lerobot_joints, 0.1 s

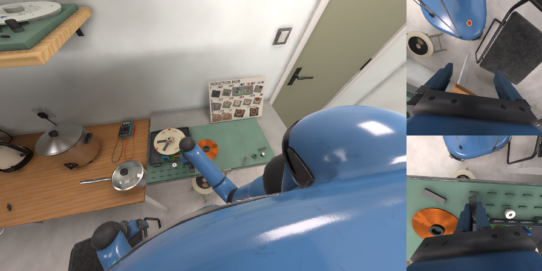R joints -18 0 111 0 -111 20, 410 -110 865, 0 0 -100, 5 100 0, 14. L joints 13 -34 137 0 -103 -2, 220 248 861, 0 0 -100, -20 98 0, 94. Torso joints 705. Base. Camera 94 -33 1620, 51 -26 -82, -45 -89 0
{"right_j1.pos": -17.6, "right_j2.pos": 0.1, "right_j3.pos": 111.3, "right_j4.pos": 0.2, "right_j5.pos": -111.2, "right_j6.pos": 20.4, "right_grip.pos": 15, "left_j1.pos": 13.2, "left_j2.pos": -34.1, "left_j3.pos": 137.3, "left_j4.pos": 0.1, "left_j5.pos": -103.3, "left_j6.pos": -1.7, "left_grip.pos": 100, "t1.pos": 705.2, "forward.pos": 0.0, "left.pos": 0.0, "turn_left.pos": 0.0}

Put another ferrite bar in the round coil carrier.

{"right_j1.pos": -17.5, "right_j2.pos": 7.1, "right_j3.pos": 106.9, "right_j4.pos": -0.2, "right_j5.pos": -114.4, "right_j6.pos": 16.6, "right_grip.pos": 0, "left_j1.pos": 13.2, "left_j2.pos": -34.0, "left_j3.pos": 137.2, "left_j4.pos": 0.1, "left_j5.pos": -103.4, "left_j6.pos": -1.7, "left_grip.pos": 100, "t1.pos": 705.2, "forward.pos": -0.2, "left.pos": 0.0, "turn_left.pos": 0.0}
